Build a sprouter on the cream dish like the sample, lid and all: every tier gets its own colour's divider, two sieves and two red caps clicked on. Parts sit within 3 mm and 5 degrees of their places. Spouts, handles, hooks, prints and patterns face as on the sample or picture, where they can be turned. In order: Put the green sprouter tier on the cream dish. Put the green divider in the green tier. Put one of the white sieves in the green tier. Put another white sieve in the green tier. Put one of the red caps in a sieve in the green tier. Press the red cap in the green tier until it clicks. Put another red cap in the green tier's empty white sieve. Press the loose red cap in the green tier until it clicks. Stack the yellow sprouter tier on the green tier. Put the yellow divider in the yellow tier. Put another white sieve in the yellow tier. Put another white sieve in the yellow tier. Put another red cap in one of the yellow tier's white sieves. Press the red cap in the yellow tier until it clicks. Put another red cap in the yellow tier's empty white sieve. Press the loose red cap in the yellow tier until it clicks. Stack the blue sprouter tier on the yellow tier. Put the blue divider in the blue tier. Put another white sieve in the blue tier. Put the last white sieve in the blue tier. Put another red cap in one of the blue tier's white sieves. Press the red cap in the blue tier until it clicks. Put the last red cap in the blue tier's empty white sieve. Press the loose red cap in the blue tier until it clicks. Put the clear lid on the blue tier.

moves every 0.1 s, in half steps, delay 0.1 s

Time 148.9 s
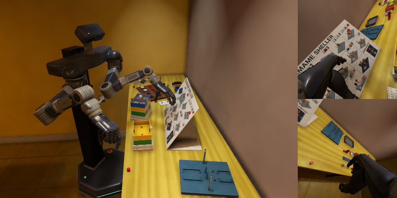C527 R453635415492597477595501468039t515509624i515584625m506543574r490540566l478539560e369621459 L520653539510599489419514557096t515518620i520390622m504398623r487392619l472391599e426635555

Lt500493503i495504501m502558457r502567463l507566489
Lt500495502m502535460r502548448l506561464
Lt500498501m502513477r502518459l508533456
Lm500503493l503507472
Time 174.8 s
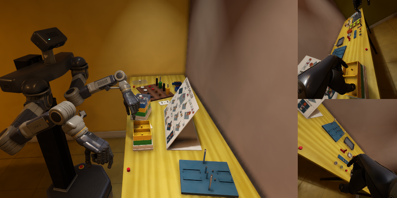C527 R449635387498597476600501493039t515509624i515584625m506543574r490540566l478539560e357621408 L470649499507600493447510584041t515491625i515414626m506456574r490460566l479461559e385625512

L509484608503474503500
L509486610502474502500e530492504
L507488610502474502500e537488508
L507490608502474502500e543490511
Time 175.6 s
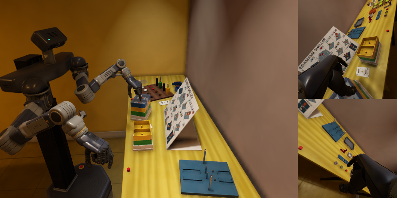C527 R449635387498597476600501493039t515509624i515584625m506543574r490540566l478539560e357621408 L473645549505600497416506554046t515495624i515412626m506456574r490460566l479461559e404622518

L507502608502474502500e561498532
L507508608502474502500e560496535
L509512608502474502500e559494539
L509518608502474502500e558500543
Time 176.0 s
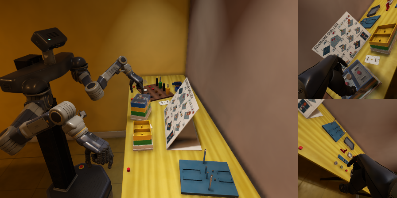C527 R449635387498597476600501493039t515509624i515584625m506543574r490540566l478539560e357621408 L475646573503600499407504536046t515495624i515412626m506456574r490460566l479461559e418621526

L507524608502474502500e557506549
L506532604502476502500e551512548
L507544598502476502500e544518551
L506560587500478502500e534528542
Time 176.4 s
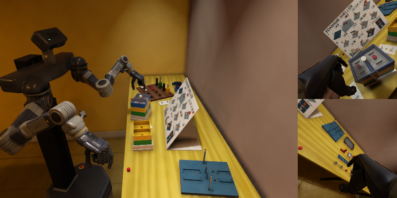C527 R449635387498597476600501493039t515509624i515584625m506543574r490540566l478539560e357621408 L477652596501600500402501518046t515495624i515412626m506456574r490460566l479461559e429623537

L506572577500482500500e525534536
L504586558502486500500e513542527
L501594541502490500500
L499590524500494500500
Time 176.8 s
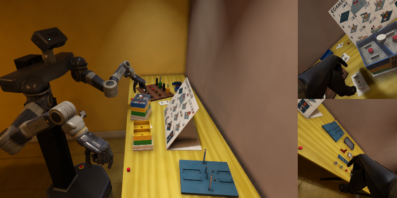C527 R449635387498597476600501493039t515509624i515584625m506543574r490540566l478539560e357621408 L478669611500600500400500505046t515495624i515412626m506456574r490460566l479461559e433631544

L499576512
L499554506e492524500
L498532502
L498512500
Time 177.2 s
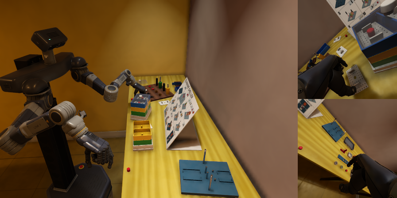C527 R449635387498597476600501493039t515509624i515584625m506543574r490540566l478539560e357621408 L478684613500600500400500503046t515495624i515412626m506456574r490460566l479461559e431638545

hold
L500500502
L499500504
hold
hold
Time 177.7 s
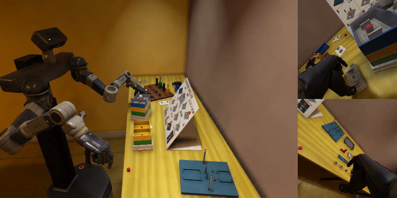C527 R449635387498597476600501493039t515509624i515584625m506543574r490540566l478539560e357621408 L478685613500600500400500503046t515495624i515412626m506456574r490460566l479461559e431638545

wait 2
L498510502
L498520502
L498522502
L498518502t500494500i500502499
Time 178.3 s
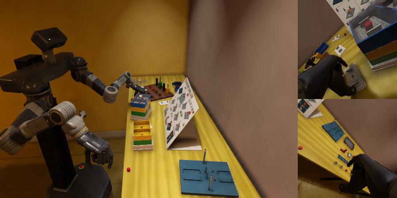C527 R449635387498597476600501493039t515509624i515584625m506543574r490540566l478539560e357621408 L478688613500600500400500503046t515495624i515412626m506456574r490460566l479461559e430640545

L498514502t500493500
L500508502i500504500
L500504502t500495500i500506500
Lt500496500i500506500
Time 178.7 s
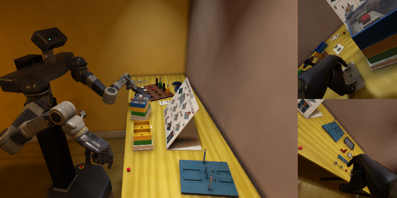C527 R449635387498597476600501493039t515509624i515584625m506543574r490540566l478539560e357621408 L478691613500600500400500503038t515489624i515415625m506456574r490460566l479461559e430641545

Li500505500
Lt500501500i500501500
Lt500497500i500504500r500500499
Lt500492500i500509500m500500497r500500497l500500498
Lt501488499i501511499l501500497
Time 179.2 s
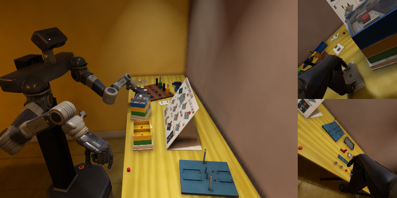C527 R449635387498597476600501493039t515509624i515584625m506543574r490540566l478539560e357621408 L478691613500600500400500503033t515487624i515420625m506456574r490460565l479461559e430641545

Lm500500497r500500497
Lt501487499i501512499m500500497r500500497l501499497
Lm500500497r500500497
L498496502m500500497r500500497l500500498
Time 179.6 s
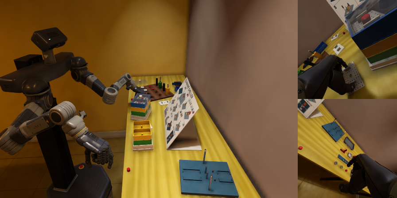C527 R449635387498597476600501493039t515509624i515584625m506543574r490540566l478539560e357621408 L478691613500600500400500503032t515486624i515420626m506456569r490460561l479460555e430641545

L498480502500498500500m500500497r500500497l500500498
L500460502e509476498
L500430502i501513498m500500497r500499497l500499498e515462499
L498408502e516454501
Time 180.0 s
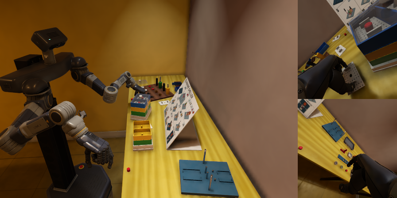C527 R449635387498597476600501493039t515509624i515584625m506543574r490540566l478539560e357621408 L478682613500600500400500502032t515485625i515420626m506456566r490460558l479460553e431636545

L499398496m500500497l500499498e513450499
L499398487e508450493
L500402471i501512499m500499498r500499499l500499499e498452483
L502408455e484456468
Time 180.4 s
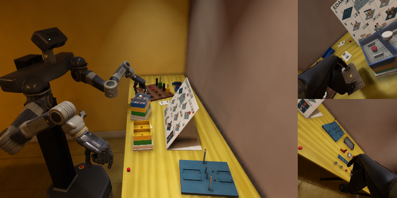C527 R449635387498597476600501493039t515509624i515584625m506543574r490540566l478539560e357621408 L478660609500600500400500502032t515486625i515421625m506456563r490459557l478459551e433625542

L501420439
L500432426500498500500t500488498r499498499
L502448415
L503460409498498502500e446496447
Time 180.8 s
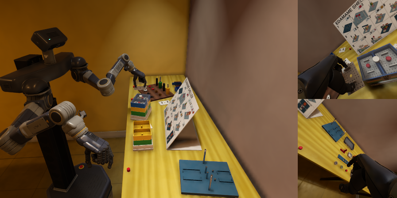C527 R449635386498597476600501493039t515509624i515584625m506543574r490540566l478539560e357621408 L479644593500600501400500501033t515486624i515420626m506455563r490457556l478458551e424620532

L502472404498498502500e438500448
L503478402500498500500e433508451
L503484400e434514457
L503488400498498500500e440514466
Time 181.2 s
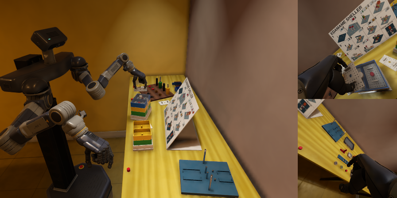C527 R449635387498597476600501493039t515509624i515584625m506543574r490540566l478539560e357621408 L480639571500600501400500500033t515486624i515420626m506455563r489457556l478458551e411622521

L503490400498498500500
L503494400
L502498398500498500500
L502500398e454512484
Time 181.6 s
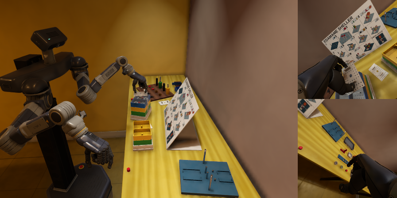C527 R449635387498597476600501493039t515509624i515584625m506543574r490540566l478539560e357621408 L481638548500600500400500498033t515486624i515420626m506455563r489457556l478458551e399626516

L503504400498498500500
L503508400498498500500
L503512400500498500500
L501514400500498500500e480504496
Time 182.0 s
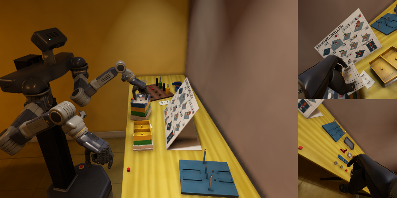C527 R449635387498597476600501493039t515509624i515584625m506543574r490540566l478539560e357621408 L483640525500600501400500497033t515486624i515420626m506455563r489457556l478458551e392628514

L501518402498498500500
L503520402498498500500
L503524402498498500500
L502530404498498500500
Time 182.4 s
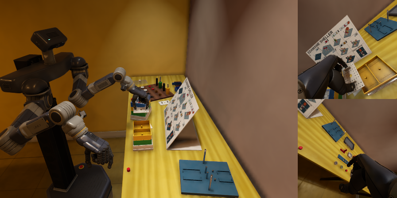C527 R449635386498597476600501493039t515509624i515584625m506543574r490540566l478539560e357621408 L484645502500600500400500495033t515486624i515420626m506455563r489457556l478458551e390629514

L501538410498498500500e508500502
L501546418e512500503
L501552439498498500500e513508505
L501554466e509518506
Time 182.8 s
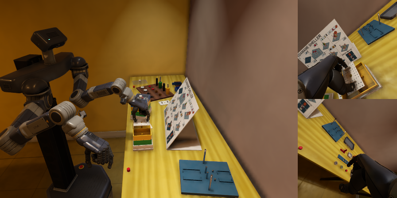C527 R449635386498597476600501493039t515509624i515584625m506543574r490540566l478539560e357621408 L485655484499600500400499494033t515486624i515420626m506455563r489457556l478458551e392630515

L499542485
L498526498
L497512503
hold
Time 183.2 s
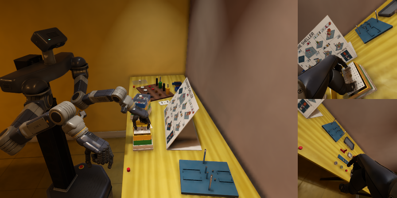C527 R449635387498597476600501493039t515509624i515584625m506543574r490540566l478539560e357621408 L485662482500600500400500493033t515486624i515420626m506455563r489457556l478458551e392634515

hold
hold
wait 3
L499506504502500500500
L499514504
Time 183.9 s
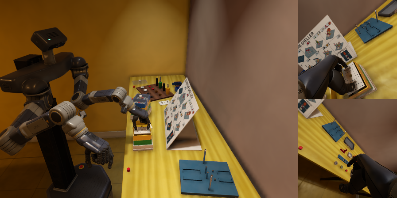C527 R449635387498597476600501493039t515509624i515584625m506543574r490540566l478539560e357621408 L485662482499600500400499493033t515486624i515420626m506455563r489457556l478458551e392634515

L499522504
L499526504
L498526502
L498524502
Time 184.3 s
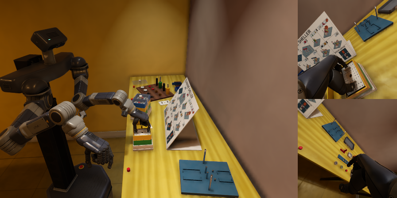C527 R449635387498597476600501493039t515509624i515584625m506543574r490540566l478539560e357621408 L485668482499600501400499493033t515486624i515420626m506455563r489457556l478458551e392637516

L498520502
L497512503
L499504504
hold
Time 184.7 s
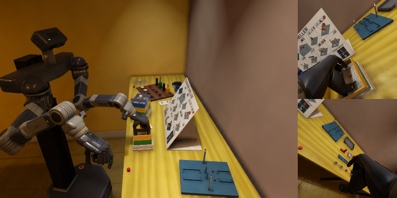C527 R449635387498597476600501493039t515509624i515584625m506543574r490540566l478539560e357621408 L485671482499600501400499493033t515486624i515421626m506455563r489457556l478458551e391639517

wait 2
L498500502t500494500i500506500
L498502502t500499500i500499500
Lt500502500i500499500
Lt500503500i500497500
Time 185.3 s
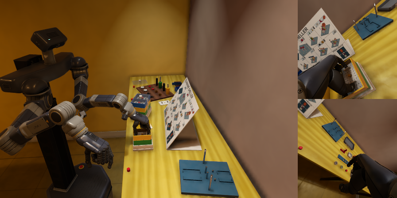C527 R449635387498597476600501493039t515509624i515584625m506543574r490540566l478539560e357621408 L485671482499600501400500493035t515487624i515419626m506455563r489457556l478458551e391639517

Lt500504500i500497500
hold
Lm500501504r500502504l500501503
hold
L499496504r500501502l501501502
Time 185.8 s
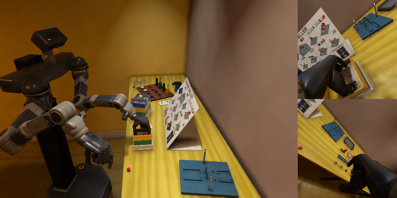C527 R449635387498597476600501493039t515509624i515584625m506543574r490540566l478539560e357621408 L485672482499600501400499493038t515490624i515417626m506456565r490458558l478459552e392639517

L499484504r500500501
L499470504
L498460508m500500502r500500501l500500501
L501458516t500505500i500495500m500500504r500500502l500500502e506476493
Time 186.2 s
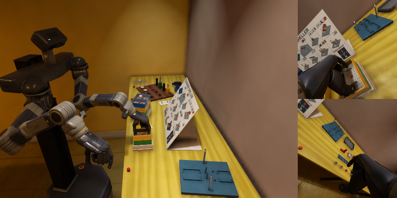C527 R449635387498597476600501493039t515509624i515584625m506543574r490540566l478539560e357621408 L485668482499600501400499493039t515491624i515416626m506456567r490459559l478459554e392636516

L511464543m500500506r500500503l500500503e505486497
L523474575500496500500m500500505r500500503e508496502
L529486594r500500503e514500503
L532490599500496500500m500500502l500500502
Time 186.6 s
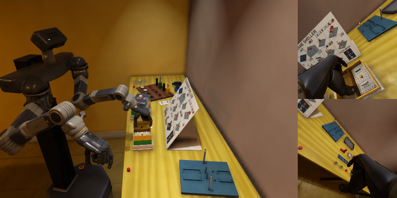C527 R449635386498597476600501493039t515509624i515584625m506543574r490540566l478539560e357621408 L489661494499600501400499492046t515495624i515411626m506456573r490459563l478459556e393635516

L531494601500494500500r500500502
L531498601500494500500
L531500601500496500500
L531500601500496500500r500501501l501501501e532500513
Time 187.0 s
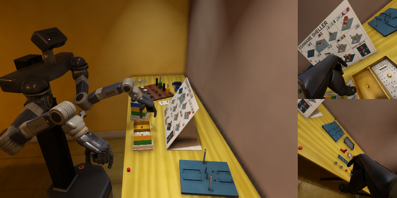C527 R450635387498597476600501493039t515509624i515584625m506543574r490540566l478539560e357621408 L495660513499600500401499489047t515496624i515411626m506456574r490459565l478460558e397636518

L531502601500496500500e536496514
L531504601500496498500r500501501e539498517
L531506601500494498500
L529508601500494500500
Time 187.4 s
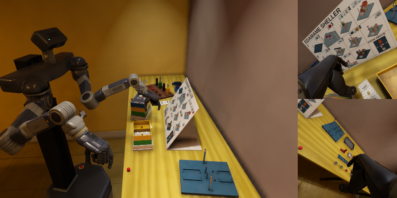C527 R449635387498597476600501493039t515509624i515584625m506543574r490540566l478539560e357621408 L503661537500600500401500485047t515496624i515411626m506456574r490460566l478461559e407636522

L529512601500496500500
L531514601500496500500e547498531
L532514599500494500500e552494536
L530516599e549498539
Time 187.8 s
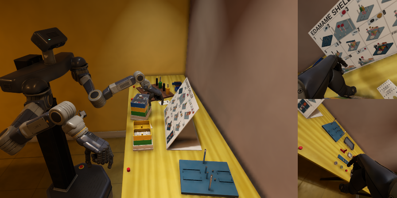C527 R449635387498597476600501493039t515509624i515584625m506543574r490540566l478539560e357621408 L509664557499600500402499482047t515496624i515411626m506456574r490460566l479461559e415637528

L530520599500496498500e548502543
L530522599500494498500e547502547
L530522599e548502553
L530524597498496500500e547498557
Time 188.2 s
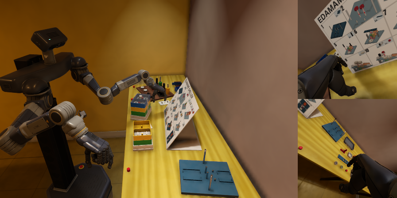C527 R449635387498597476600501493039t515509624i515584625m506543574r490540566l478539560e357621408 L516668581499600500402499478047t515496624i515411626m506456574r490460566l479461559e428636540

L530526597498494498500
L530526597500494498500
L528530596
L527532592500496500500
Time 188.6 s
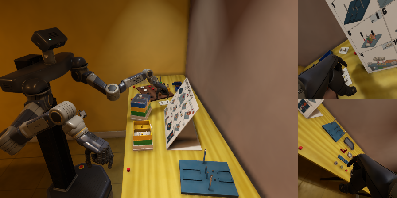C527 R449635387498597476600501493039t515509624i515584625m506543574r490540566l478539560e357621408 L523675602499600500403499475047t515496624i515411626m506456574r490460566l479461559e437637555

L522536576e525500563
L516538557500496498500e515504546
L508532530e507508526
L500524510
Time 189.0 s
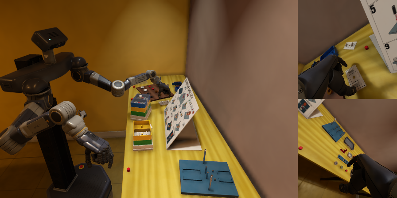C527 R450635387498597476600501493039t515509624i515584625m506543574r490540566l478539560e357621408 L528683617499600500404499472047t515496624i515411626m506456574r490460566l479461559e441637566

L498512502
hold
hold
hold
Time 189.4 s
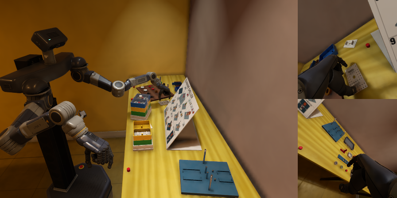C527 R449635387498597476600501493039t515509624i515584625m506543574r490540566l478539560e357621408 L528685617500600500404500472047t515496624i515411626m506456574r490460566l479461559e441638566

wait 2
L496510499
L496520499
L498522500
L498518500t500496500i500503500
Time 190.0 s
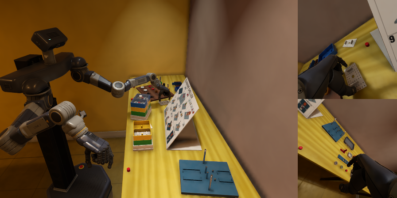C527 R449635387498597476600501493039t515509624i515584625m506543574r490540566l478539560e357621408 L528688617500600500404500472047t515496624i515411626m506456574r490460566l479461559e440640566

L498514502t500495500
L498508502i500504500
Lt500496500i500504500
Lt500496500i500504500
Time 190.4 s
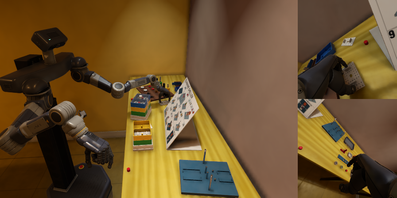C527 R450635387498597476600501493039t515509624i515584625m506543574r490540566l478539560e357621408 L528691617500600500404500472041t515492624i515414626m506456574r490460566l479461559e440641566

Lt500496500i500504500
Lt500496500i500504500
Lt500497500i500504500
Lt500501500i501500500
Lt501497500i501504500
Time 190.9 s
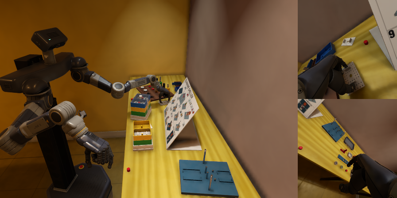C527 R449635387498597476600501493039t515509624i515584625m506543574r490540566l478539560e357621408 L528691617500600500404500472034t515487624i515419626m506456574r490460566l479461559e440641566

Lt501492499i501508499m500500497r500500497l500500498
Lt501488499i501512499l501500497
Lm500500497r500500497
L498496502t500487499i500512499m500500497r500500497l501499498
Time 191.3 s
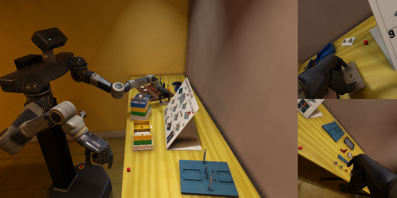C527 R449635387498597476600501493039t515509624i515584625m506543574r490540566l478539560e357621408 L528691617500600500404500472033t515487624i515421626m506456571r490460563l479460557e440641566

L498480500m500500497r500500497l501499498
L497460495i501512498m500500497l500500498
L489438477500502500500m500500497r500500497l500500498
L480422459e493472458
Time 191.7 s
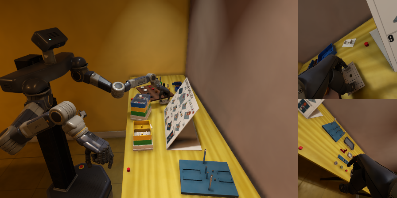C527 R450635387498597476600501493039t515509624i515584625m506543574r490540566l478539560e357621408 L528686616500600500404500472032t515486624i514421626m506456568r490460561l479460555e440639565

L475420444500504500500m500500497r500499497l500499498e487470446
L471426434500504500500e482474443
L469432428498504500500m500500497l500499498
L467436425498504500500
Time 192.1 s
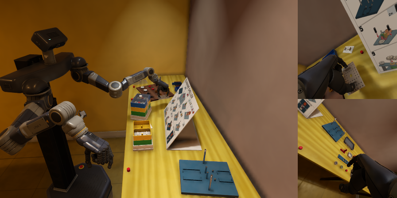C527 R449635386498597476600501493039t515509624i515584625m506543574r490540566l478539560e357621408 L522668602501600500403501475032t515486625i515421625m506456565r490459558l478459552e436633550

L467440425500504502500m500499498r500499499
L467442425500504502500
L468444421500504502500e467478452
L466448419500504500500r500499499e464478451
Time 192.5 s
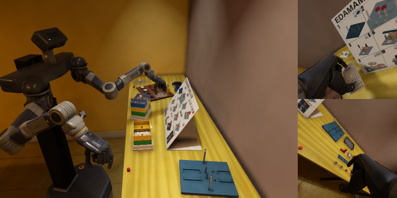C527 R449635387498597476600501493039t515509624i515584625m506543574r490540566l478539560e357621408 L516655585500600500403500478033t515486625i515421625m506455563r490458557l478459551e429629539

L464452419500506500500e463480455
L463458416500506502500
L463464414500504502500
L462472412500504500500
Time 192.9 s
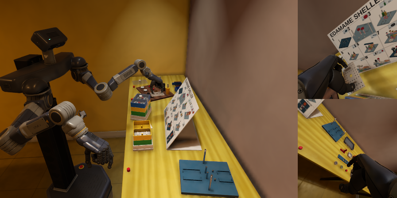C527 R449635386498597476600501493039t515509624i515584625m506543574r490540566l478539560e357621408 L508645565500600500402500481033t515486625i515421625m506455563r490458556l478459551e420626529

L460480410500506500500
L461488408500506502500e450500467
L461496408498506502500e448498468
L461502408
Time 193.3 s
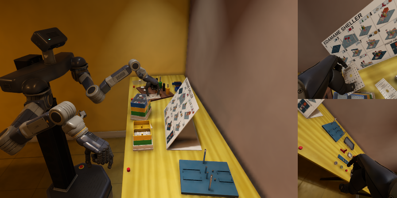C527 R449635387498597476600501493039t515509624i515584625m506543574r490540566l478539560e357621408 L501641547500600500401500484033t515486625i515421625m506455563r490458556l478459551e411627523

L460510410500504500500
L462518410500506500500
L462524410500506500500
L462528410500506500500e455518488
